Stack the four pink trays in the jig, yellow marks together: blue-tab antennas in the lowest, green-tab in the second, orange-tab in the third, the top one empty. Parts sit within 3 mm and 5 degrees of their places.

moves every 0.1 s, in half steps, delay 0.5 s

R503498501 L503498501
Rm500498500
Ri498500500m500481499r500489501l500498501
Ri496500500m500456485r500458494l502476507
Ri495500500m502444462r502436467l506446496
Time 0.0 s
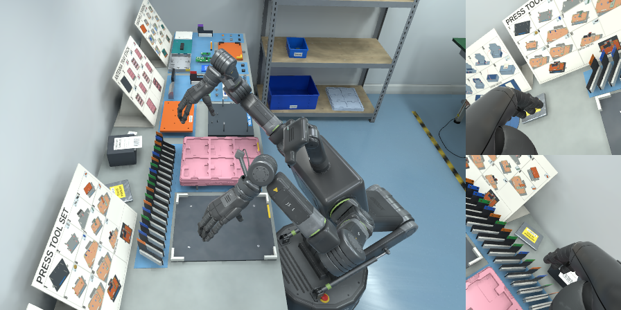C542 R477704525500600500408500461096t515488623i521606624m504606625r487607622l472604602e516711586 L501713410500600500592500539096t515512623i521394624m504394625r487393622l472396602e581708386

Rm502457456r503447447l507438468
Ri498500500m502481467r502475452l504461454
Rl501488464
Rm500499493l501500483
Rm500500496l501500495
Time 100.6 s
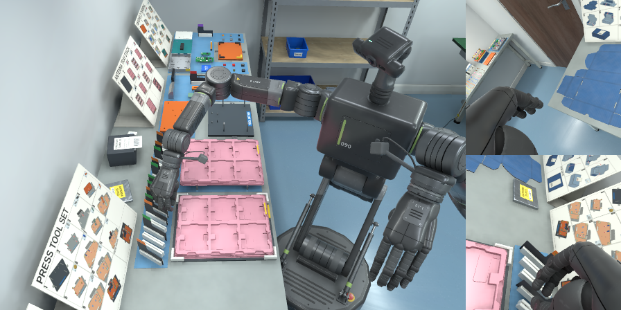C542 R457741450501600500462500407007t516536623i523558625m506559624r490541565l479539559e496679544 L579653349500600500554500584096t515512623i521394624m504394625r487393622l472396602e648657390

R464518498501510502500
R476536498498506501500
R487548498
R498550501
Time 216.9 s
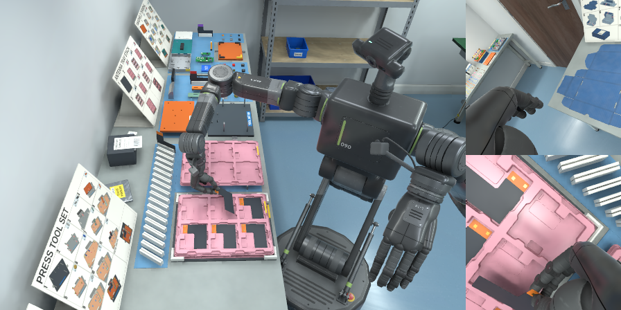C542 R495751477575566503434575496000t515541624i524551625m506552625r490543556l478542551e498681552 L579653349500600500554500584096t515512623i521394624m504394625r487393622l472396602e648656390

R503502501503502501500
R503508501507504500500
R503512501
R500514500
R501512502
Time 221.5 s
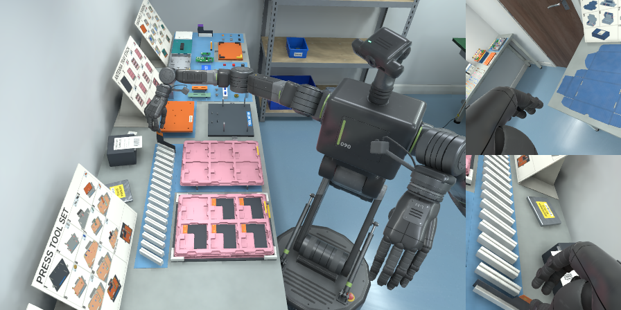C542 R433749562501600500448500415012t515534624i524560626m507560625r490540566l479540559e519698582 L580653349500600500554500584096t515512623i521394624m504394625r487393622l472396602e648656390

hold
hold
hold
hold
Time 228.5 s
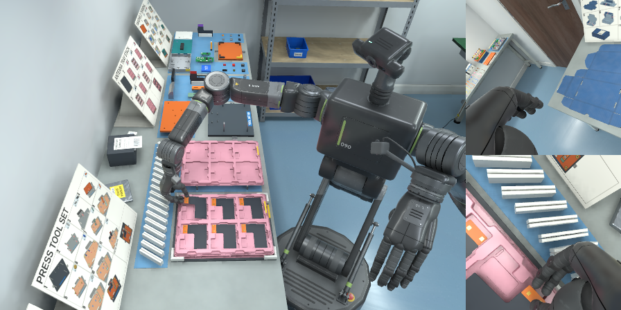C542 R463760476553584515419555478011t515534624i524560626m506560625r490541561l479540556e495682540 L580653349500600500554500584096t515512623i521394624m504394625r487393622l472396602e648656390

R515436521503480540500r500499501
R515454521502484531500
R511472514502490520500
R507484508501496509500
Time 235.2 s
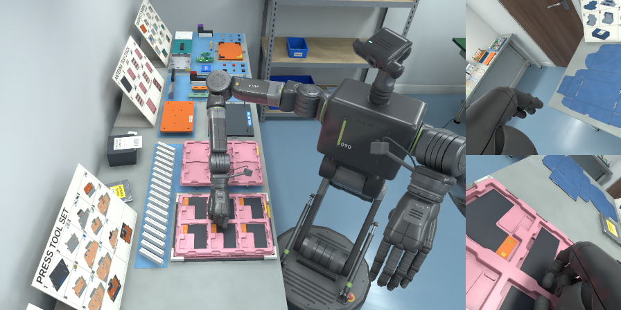C542 R503770454500600497504497400004t518533606i518560608m506543569r490540561l479540555e497685549 L580653349500600500554500584096t515512623i521394624m504394625r487393622l472396602e648656390

R503490501
R503478501
R503458501m500500501r500500502l500500501
R501438502m500500503l500500502
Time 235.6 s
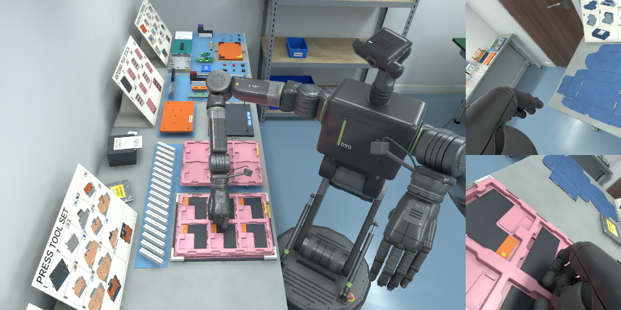C542 R503770454500600497504497400008t518530606i518563608m506543570r490540562l479540556e497685549 L580653349500600500554500584096t515512623i521394624m504394625r487393622l472396602e648656390

R503436501r500500502
R503450501r500500502l500500502
R503468501m500500501
Rm500500501r500500502
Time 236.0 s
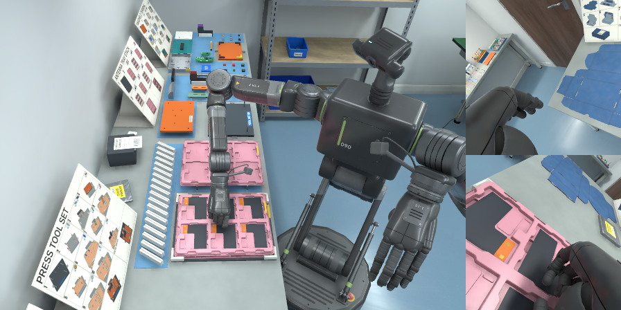C542 R503767454500600497504497400009t518530606i518564608m506543570r490540562l479540556e498685549 L579653349500600500554500584096t515512623i521394624m504394625r487393622l472396602e648656390

R502496499l501499501
hold
hold
Rt503501502i499504502m500500501
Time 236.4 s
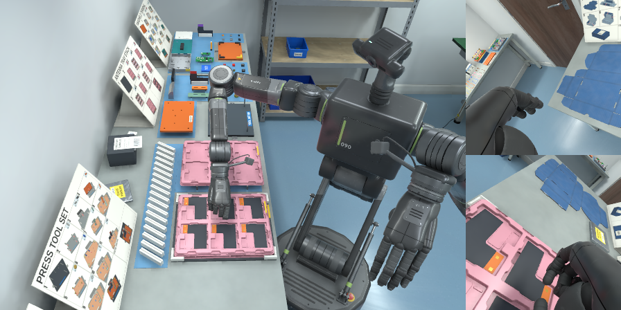C542 R503756455500600496504496400009t518530606i518564608m506543573r490540565l478540558e499683554 L580653349500600500554500584096t515512623i521394624m504394625r487393622l472396602e648656390

Rt524514503i498520509m499499515r499500506l500500501
Rt542531495i501546509m497528545r498507531l499500514
Rt544548482i503565495m497581545r494547553l492521540
Rt524555470i510558480m499603516r493592535l482562538
Rt496549469i509535479m501580488r493592505l478582510
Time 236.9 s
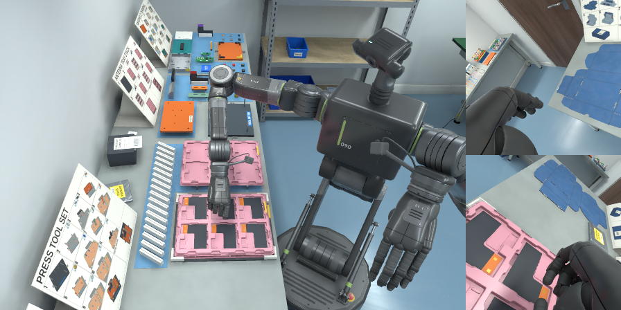C542 R503755454500600496504496400008t518530606i518564608m506543574r490540566l479539560e499683554 L579653349500600500554500584096t515512623i521394624m504394625r487393622l472396602e648656390

Rt490529479i506513488r499558483l485564488
Rt487514491i502504496m500511491l497529483
Rt495504498m500507494r500509491l502508492
R496498505m500506494r500507493
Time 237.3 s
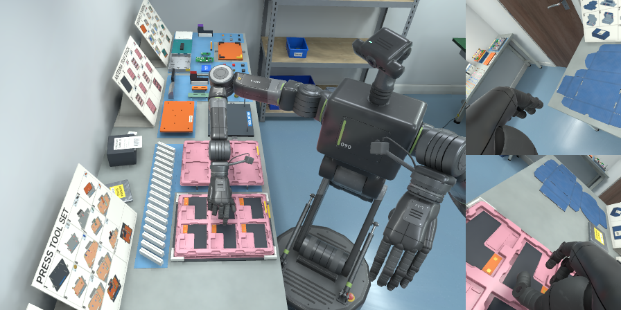C542 R503755454500600497504497400017t558556604i518608618m504568619r489546598l479539576e499683554 L580653349500600500554500584096t515512623i521394624m504394625r487393622l472396602e648656390

R484502512503500501500t499500501l501502498
R462510525507500500500
R439516539512500500500
R429524545514500501500
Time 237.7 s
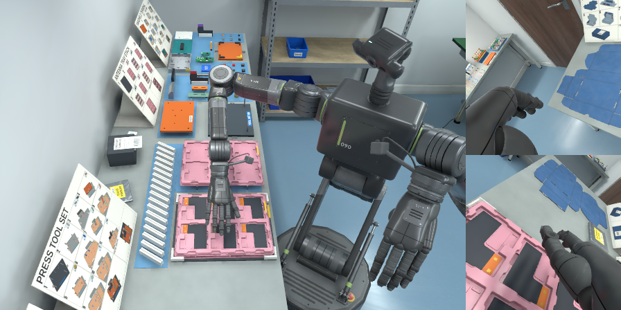C542 R503755454500600497504497400027t558603574i526643598m505648607r483638605l458620588e499683554 L580653349500600500554500584096t515512623i521394624m504394625r487393622l472396602e648656390

R436530541513500502500
R453534530508500502500
R475536517505500501500
R492530507
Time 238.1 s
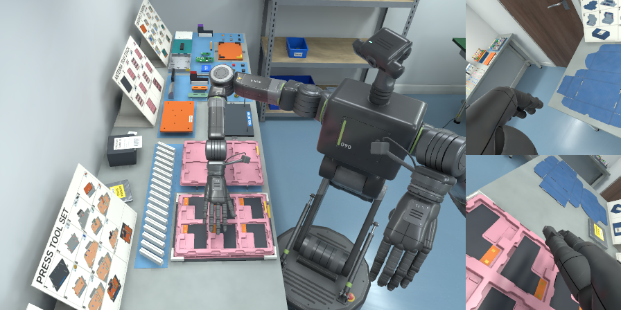C542 R498756457500600499504499400029t555604574i526643597m504654602r482645598l460623585e500683555 L580653349500600500554500584096t515512623i521394624m504394625r487393622l472396602e648656390

R501518502
R503506501
hold
R503498501
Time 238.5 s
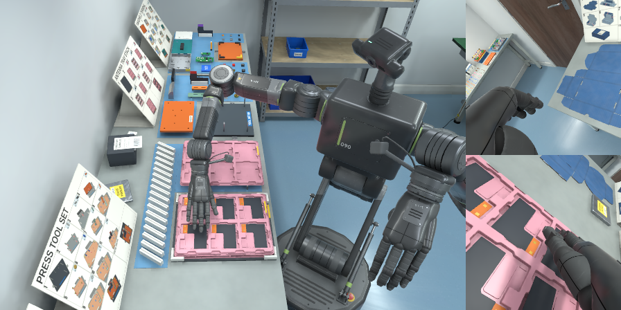C542 R485763466500600507504507400029t555604575i526643597m504654602r482645598l460623585e500684556 L579653349500600500554500584096t515512623i521394624m504394625r487393622l472396602e648656390

hold
hold
Rm500499502
Rm499499502
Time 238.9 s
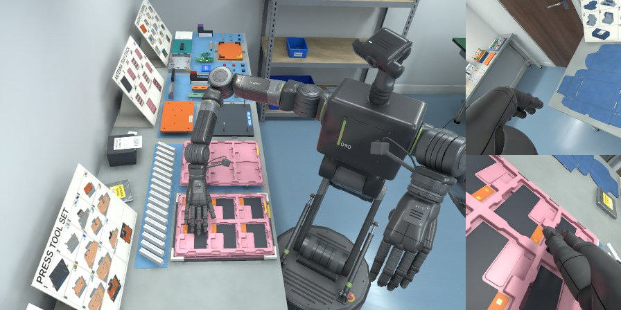C542 R483768467500600509504509400029t555604575i526643597m504654602r482645598l460623585e499685554 L580653349500600500554500584096t515512623i521394624m504394625r487393622l472396602e648656390

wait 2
Rm500499502
hold
Rm500499502
Rm500499501
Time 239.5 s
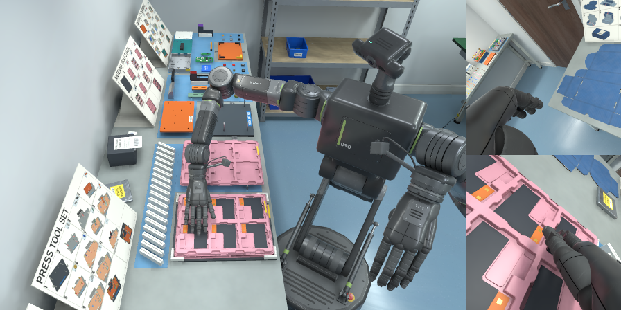C542 R483768467500600509504509400029t555604575i526643597m504653602r482645598l460623585e499685554 L580653349500600500554500584096t515512623i521394624m504394625r487393622l472396602e648656390

hold
Rm500499501
hold
hold
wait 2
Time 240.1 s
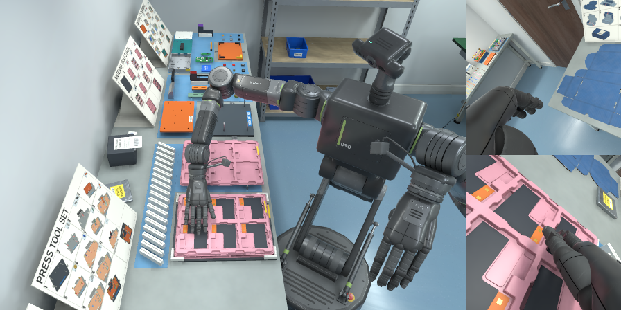C542 R483768467500600509504509400028t555604575i526643597m504650606r482645598l460623585e499685554 L580653349500600500554500584096t515512623i521394624m504394625r487393622l472396602e648656390

R501500502
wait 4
R500498500
R497498499
R497498499
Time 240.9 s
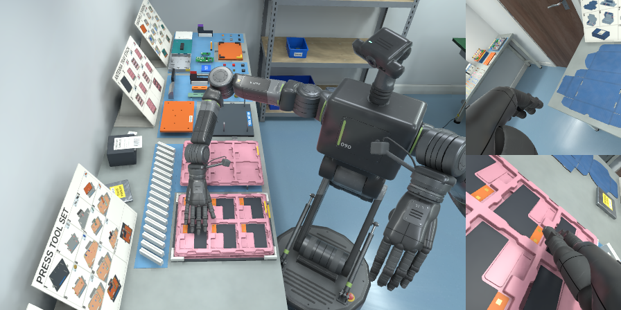C542 R483768467500600508504508400027t555604575i526643597m504650607r482645598l460623585e499685554 L580653349500600500554500584096t515512623i521394624m504394625r487393622l472396602e648656390

hold
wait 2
R498480501
R490458503
R469436511m500501499
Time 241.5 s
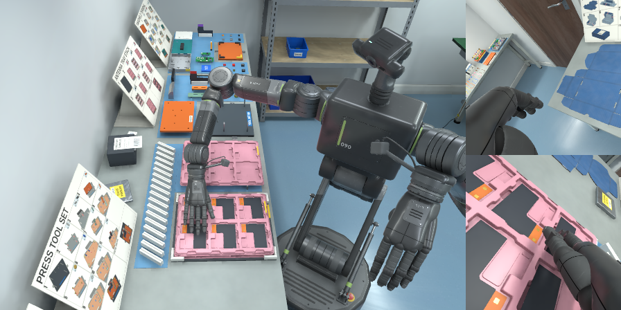C542 R482768467499600508504508400027t555604575i526643597m504650607r482645598l460623585e499685554 L580653349500600500554500584096t515512623i521394624m504394625r487393622l472396602e648656390

R453424519
R450426521
R456436517
R475462508
R492486502
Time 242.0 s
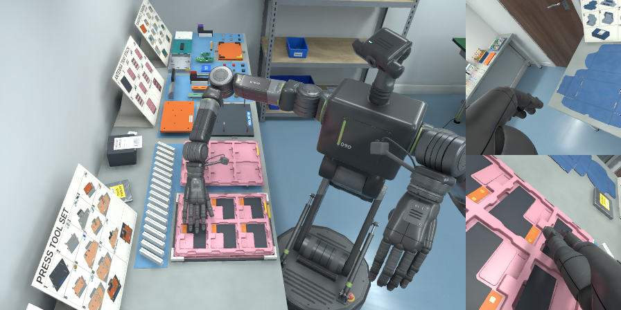C542 R481764467499600509504509400027t555604575i526643597m504649608r482645598l460623585e500685555 L579653349500600500554500584096t515512623i521394624m504394625r487393622l472396602e648656390

hold
hold
Rm500503496
hold
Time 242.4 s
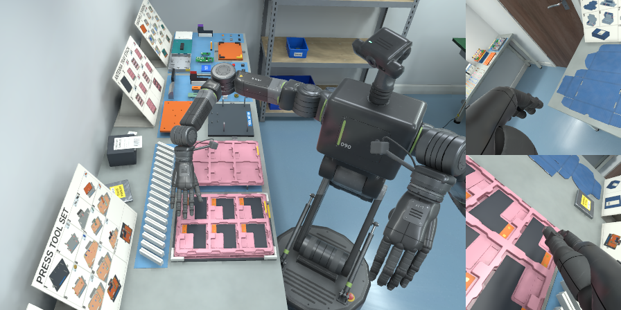C542 R471750471500600509504509400027t555604575i526643597m504650607r483645598l460623585e501683558 L580653349500600500554500584096t515512623i521394624m504394625r487393622l472396602e648656390

hold
Rm500503496
hold
R503496501
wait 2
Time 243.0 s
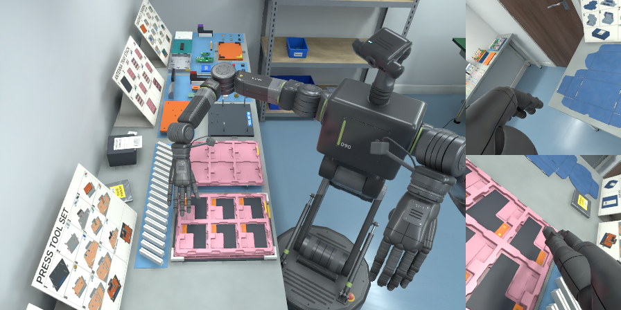C542 R470748471500600509504509400028t555604575i526643597m504650606r483645598l460623585e501683558 L580653349500600500554500584096t515512623i521394624m504394625r487393622l472396602e648656390

hold
R508502514
R515510528
R524518551501498502500
R532526569502498503500
R538532582502498503500e543516568 Le500500500
R538534582502498503500
R532538569
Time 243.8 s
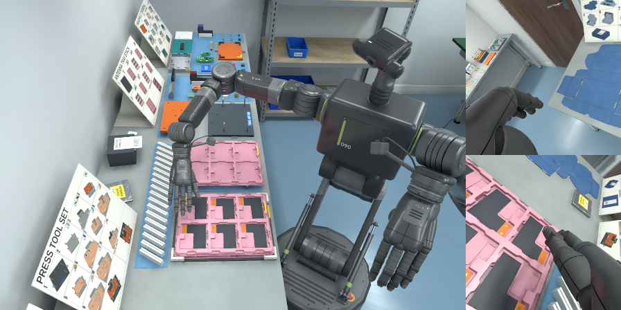C542 R470749473500600509504509400027t555604575i526643597m504650607r483645598l460623585e501683559 L579653349500600500554500584096t515512623i521394624m504394625r487393622l472396602e648656390

R526542555503500501500
R513538530
R507532512
R504522502
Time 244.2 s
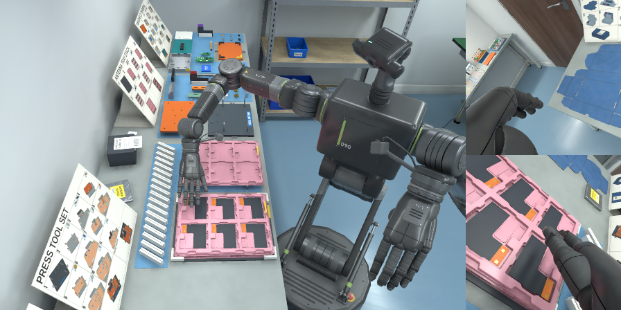C542 R477755488497599510505510401028t555604575i526643597m504650607r483645598l460623585e508685571 L580653349500600500554500584096t515512623i521394624m504394625r487393622l472396602e648656390

R502512499
hold
hold
hold
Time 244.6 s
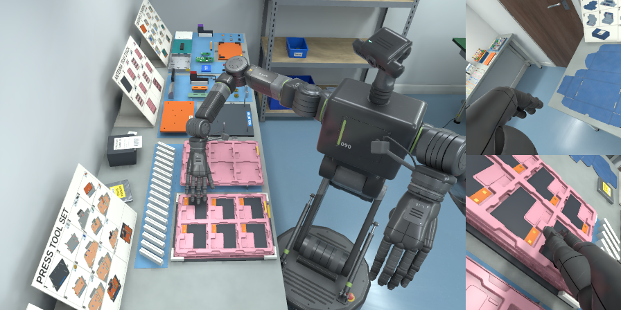C542 R481764498496599511505511401028t555604575i526643597m504650607r483645598l460623585e515687579 L580653349500600500554500584096t515512623i521394624m504394625r487393622l472396602e648656390

hold
hold
R502496499
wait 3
Rm500501499
Rm500499501
hold
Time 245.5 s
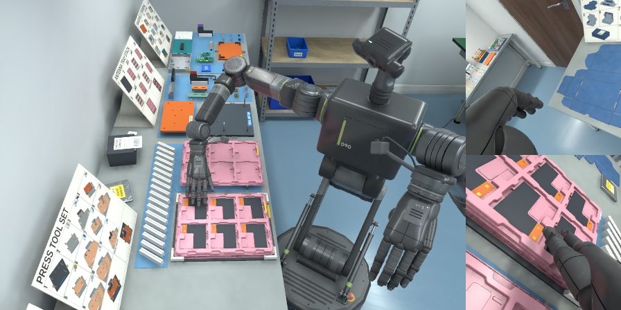C542 R481767498496599511505511401028t555604575i526643597m504650606r483645598l460623585e514686578 L580653349500600500554500584096t515512623i521394624m504394625r487393622l472396602e648656390

Rm500499501
Rm500499501
Rm500499501
Rm500499501
hold
hold
R502498499
R501498497
hold
R501498497
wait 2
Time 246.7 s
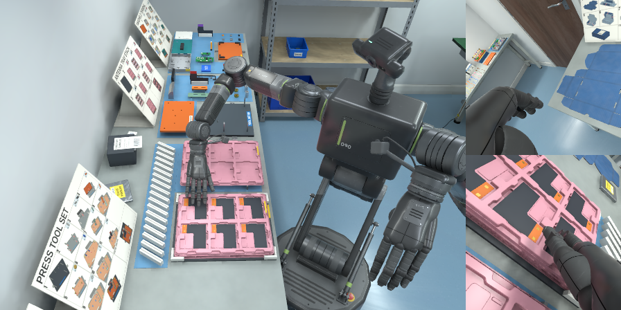C542 R481766498496599511505511401026t555604575i526643597m504646610r483645598l460623585e514686579 L580653349500600500554500584096t515512623i521394624m504394625r487393622l472396602e648656390

hold
R498478501
R490458503
R471438510
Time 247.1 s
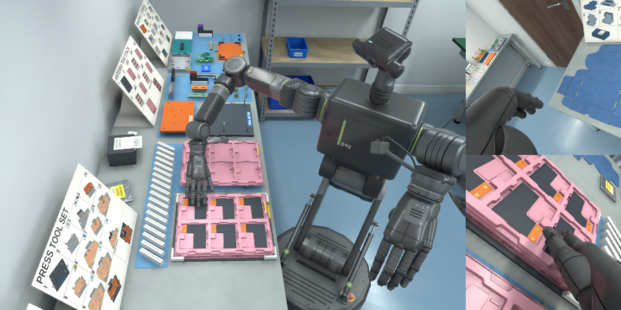C542 R481766497496599511505511401026t555604575i526643597m504646611r483645598l460623585e514686578 L580653349500600500554500584096t515512623i521394624m504394625r487393622l472396602e648656390

R452426517e504506502
R449428519e499508498
R456438517
R476462510
hold
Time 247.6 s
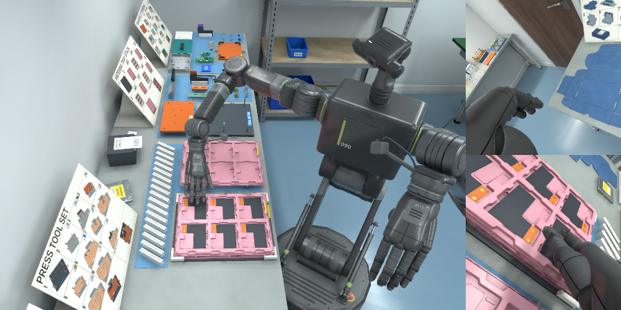C542 R479762498496599511505511401025t555604575i526643597m504646611r483645598l460623585e515686579 L580653349500600500554500584096t515512623i521394624m504394625r487393622l472396602e648656390

hold
R502498499
hold
Rt510493504i498496505m500493506r500499502
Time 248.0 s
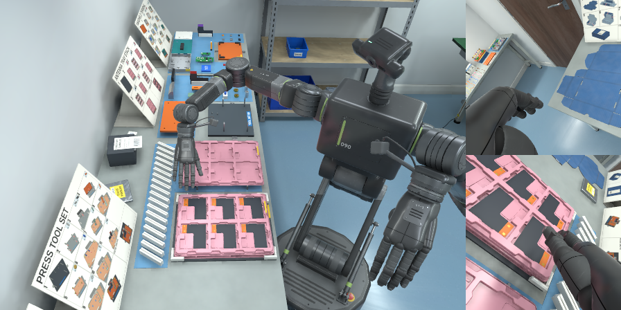C542 R469748502496599511505511401025t555604575i526643597m504645611r483645598l460623585e515688579 L580653349500600500554500584096t515512623i521394624m504394625r487393622l472396602e648656390

Rt523468520i494486514m499458519r500480515l501492508
Rt516438538i491471523m500416504r504427519l506459520
Rt483414546i491470521m502408465r507401485l515425502
Rt441413532i494479512m503442448r507421456l517427469
Rt444439514i498487506m502480458r504464453l507456457
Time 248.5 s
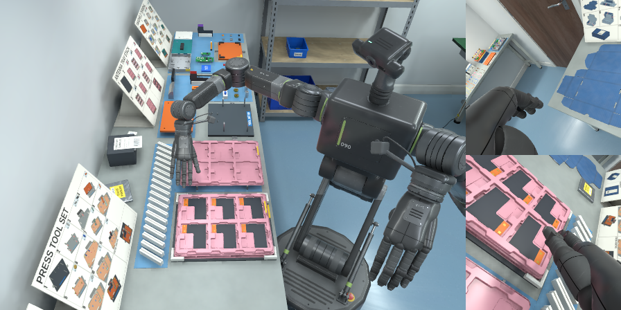C542 R468746502496599511505511401025t555604575i526643597m504645611r483645598l460623585e515687579 L580653349500600500554500584096t515512623i521394624m504394625r487393622l472396602e648656390

Rt468471501m501498487
Rt492487497i500497501m500499494l504500493
R503498501t495501500i500497501m500500497r500500495l501500497
R508500505t494509500i499492501l501500498
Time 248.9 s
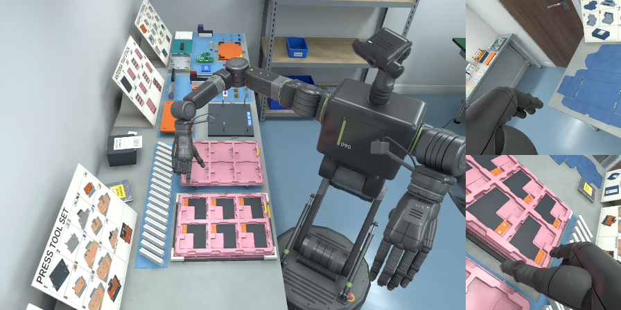C542 R468747502496599511505511401033t565534618i517614620m505550604r488557606l473565600e515687579 L580653349500600500554500584096t515512623i521394624m504394625r487393622l472396602e648656390

R513500511i499487501
R521502520497500499500t498511499i499485497
R528504527t500509495i500487491
R533508532495500499500t500511489i501487484
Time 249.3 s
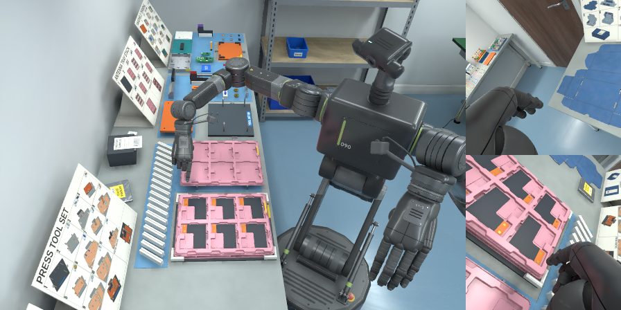C542 R468747502496599511505511401069t520490624i516605624m506543577r490540570l478539562e515687579 L580653349500600500554500584096t515512623i521394624m504394625r487393622l472396602e648656390

R536508532t501512484i502489486
R536508532495500499500t501509486i502490491e540514532
R534506533t501510491i501490497e542518531
R534508533495502499500t501510497i500494500e544516530
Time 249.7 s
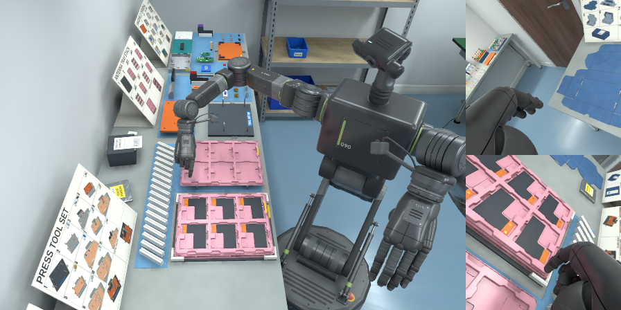C542 R471747505497599510505510401049t515502624i515589624m506543575r490540566l479539560e517688581 L580653349500600500554500584096t515512623i521394624m504394625r487393622l472396602e648656390

R536508532t500506499i500495500
R536508532496500498500t500502500i500496500
R534506533495500499500
R534508533t501500500i500498500
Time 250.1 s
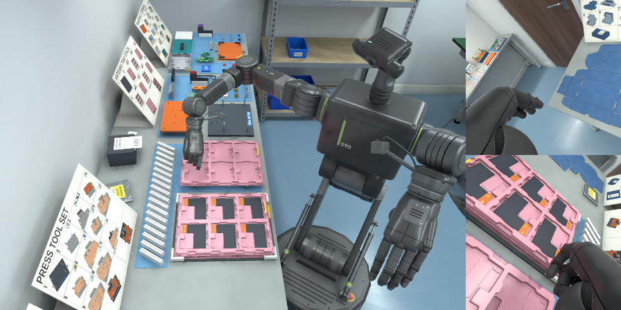C542 R478750512497600506505507400028t516516608i517575608m506543575r490540566l479539560e525690589 L580653349500600500554500584096t515512623i521394624m504394625r487393622l472396602e648656390

R534508533497500499500t501503500
R536508532496500498500t501504500
R533508532495500499500t500501499i501498499m500500499
R535508531495500499500t500501500i500499500m500500499e550512517
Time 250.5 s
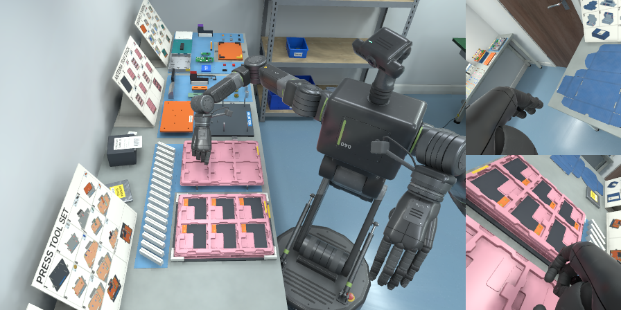C542 R485752519498600503505503400017t516523606i517568608m506543575r490540566l479539560e534692595 L580653349500600500554500584096t515512623i521394624m504394625r487393622l472396602e648656390

R533510532i500498499e548514513
R527518526497502499500t500504500i500496499m500500498r500501498l500500498
R520524518t500501500i500500499m500500501r500501500l501500500
R513524511499500498500i500502501r500500501
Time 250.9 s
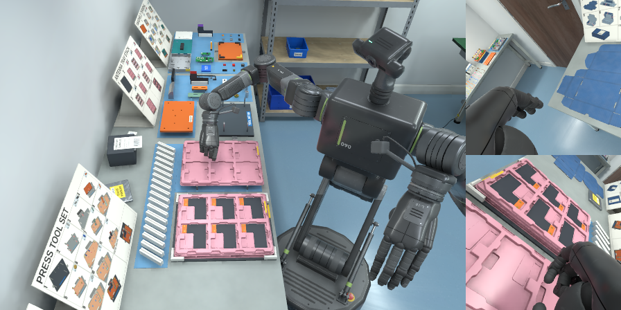C542 R493754526499600500504500400014t517526606i517567608m506543575r490540566l479539560e545694600 L580653349500600500554500584096t515512623i521394624m504394625r487393622l472396602e648656390

R507518503r500500501l500500501
R502510499
hold
hold
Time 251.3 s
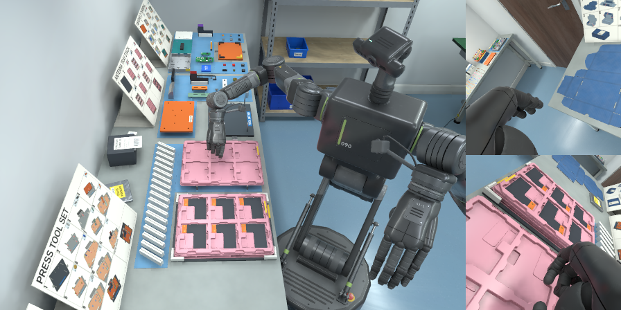C542 R499757532499600497503497400011t517527606i518564607m506543573r490540565l478539559e555696603 L580653350500600500554500584096t515512623i521394624m504394625r487393622l472396602e648656390

R502498499
R502500499
R502512499
R501524497
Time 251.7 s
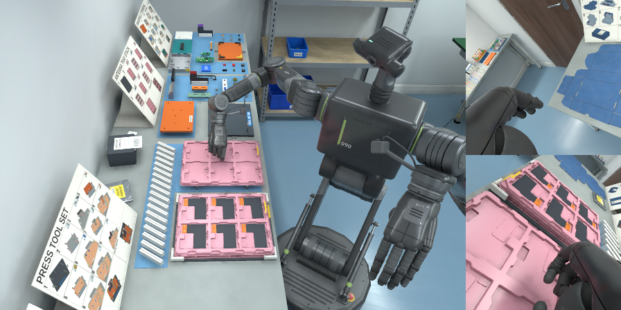C542 R500761534500600496504496400013t517527606i518567608m506543574r490541566l478539560e557697603 L580653349500600500554500584096t515512623i521394624m504394625r487393622l472396602e648656390

R501532497
R501534497e488504496
R502524499e487490498
R500512500e488484500
hold
R502502499
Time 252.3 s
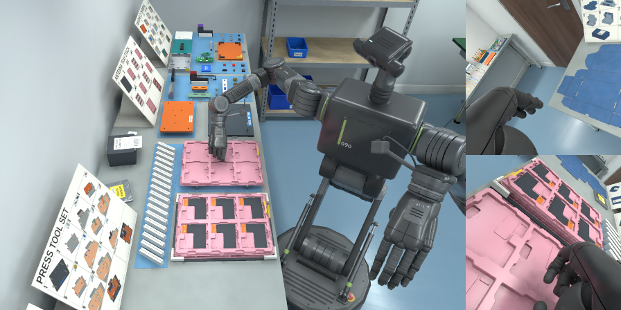C542 R500764534500600497504497400013t517527606i518567608m506543574r490541566l478539560e556698603 L580653350500600500554500584096t515512623i521394624m504394625r487393622l472396602e648656390

Rt500500501
hold
Rt500502501i500497500
Rt500505501i500495500
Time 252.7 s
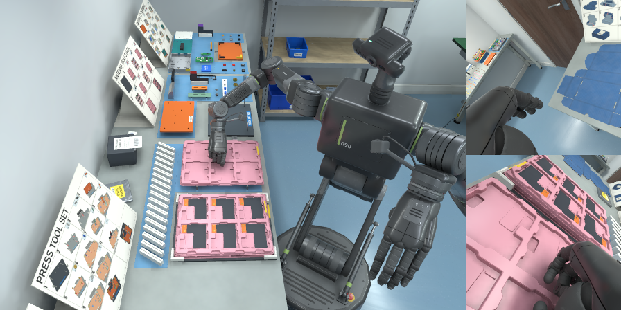C542 R500769533500600496504496400013t517527606i518567608m506543574r490541566l478539560e554697602 L580653350500600500554500584096t515512623i521394624m504394625r487393622l472396602e648656390

hold
Ri500495500
Ri500495500
Ri500500501
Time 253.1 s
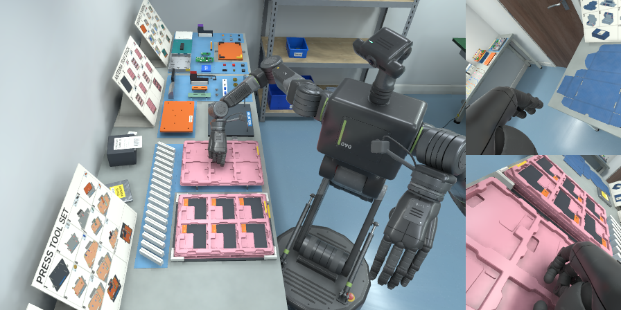C542 R500769533500600497504497400013t517527606i518567608m506543574r490541566l478539560e554697602 L580653350500600500554500584096t515512623i521394624m504394625r487393622l472396602e648656390

Rt500502500i500501500
Rt500503500
Rt500504500
Rt500499500i500498500m500500499
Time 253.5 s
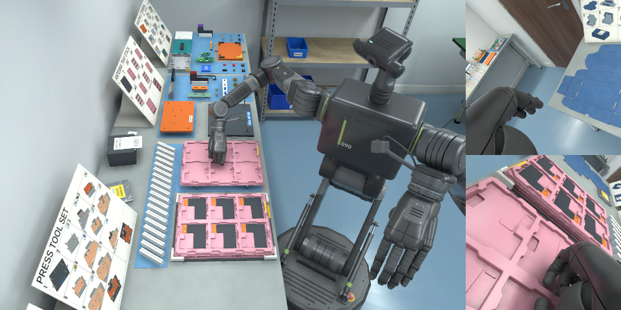C542 R500769534500600497504497400006t517532606i518562608m506543574r490541566l478539560e554696602 L580653350500600500554500584096t515512623i521394624m504394625r487393622l472396602e648656390

Rt501501499i501495498m500500497r500500498l501500498
Rt501503498i501493497r500500497
Rt501504498m500500497l501501497
Rt501505498i501494498m500500497r500500497
Rm500500497r500500497l501500497
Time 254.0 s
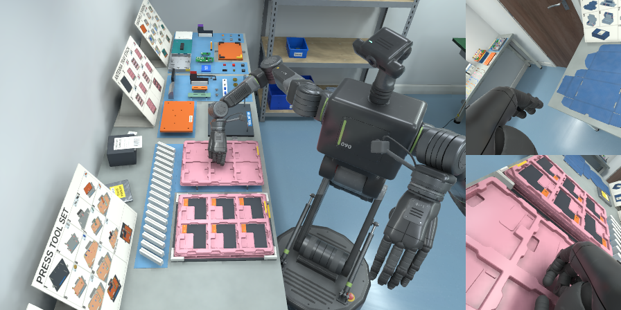C542 R500769534500600497504497400003t517534606i518562607m506543574r490541566l478539560e554697602 L580653350500600500554500584096t515512623i521394624m504394625r487393622l472396602e648656390

Rm500500497l500500498
R502498499m500500497r500500497l500500498
Rm500500497l500500498
R502496499
R502490499m500500497r500501497l500501498
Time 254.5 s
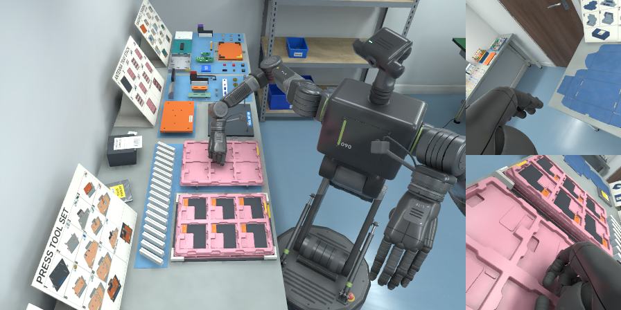C542 R500769533500600497504497400004t517533605i518561607m506543571r490541563l479540557e554697602 L580653349500600500554500584096t515512623i521394624m504394625r487393622l472396602e648656390

R502482499502500499500
R501468497502498496500
R501454490502498496500m500501499r500501499l500501499
R502452468502498496500
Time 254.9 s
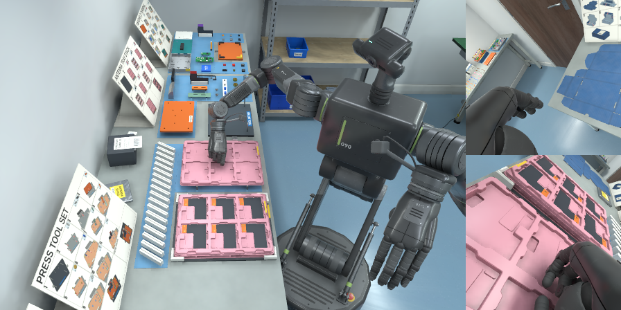C542 R500769533500600497504497400004t518533606i518560607m506543567r490540560l479540554e554697602 L580653349500600500554500584096t515512623i521394624m504394625r487393622l472396602e648656390

R502458445
R502474415502500499500m500501499r499501499l500501499
R505490395e427494471
R505496383e412494457
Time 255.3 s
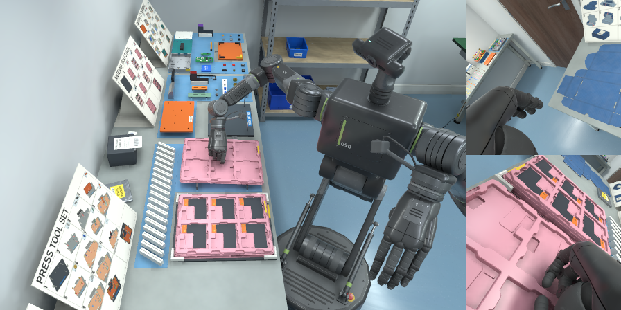C542 R500766533501600497504497400004t518533606i518560608m506543564r490541557l478541552e553695603 L580653350500600500554500584096t515512623i521394624m504394625r487393622l472396602e648656390

R505496380e405492447
R508498381e404488436
R506498382e406486426
R506496382e409484415
